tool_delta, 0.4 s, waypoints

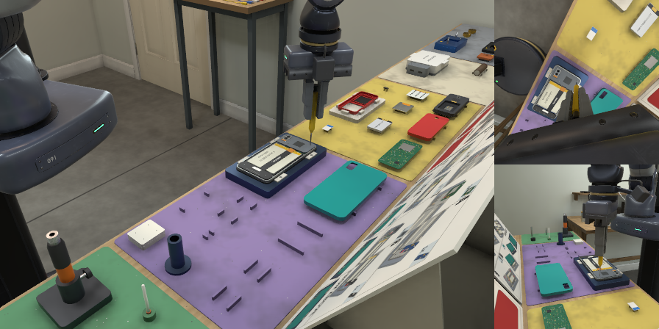R 120 350 707, 0 100 0, 99 0 14, 11. Base. Camera 449, -1 55 83, 100 1 0

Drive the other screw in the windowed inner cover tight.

R501498501501500608489 B500500500
